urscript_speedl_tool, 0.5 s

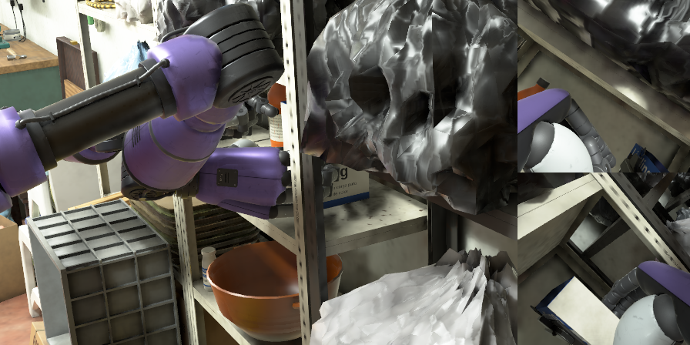R 65 510 1641, 69 17 70, 71 -1 -70, 66, tips 26 35 217, 37 127 220, 7 126 219, -22 122 213, -48 125 191. L -12 436 1741, 87 17 -47, -50 31 -81, 0, tips 37 -77 141, 30 -82 217, 10 -76 130, -18 -70 116, -39 -68 104. Camera 614, -2 31 95, 100 7 0

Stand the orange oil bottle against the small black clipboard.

speedl(in_tool([0.000, 0.000, 0.000, 0.00, 0.00, 0.00]), a=5) # right
rq_move(178) # right
set_thumb([0.000, 0.000, 0.000]) # right
set_index([0.000, 0.000, 0.000]) # right
set_middle([0.000, 0.000, 0.000]) # right
set_ring([0.000, -0.003, 0.000]) # right
set_little([0.000, 0.000, 0.000]) # right
speedl(in_tool([-0.093, -0.054, -0.143, 0.53, 0.01, -0.43]), a=5) # left
rq_move(255) # left
set_thumb([0.000, 0.000, 0.000]) # left
set_index([0.000, 0.000, 0.000]) # left
set_middle([0.000, 0.000, 0.000]) # left
set_ring([0.000, 0.000, 0.000]) # left
set_little([0.000, 0.000, 0.000]) # left
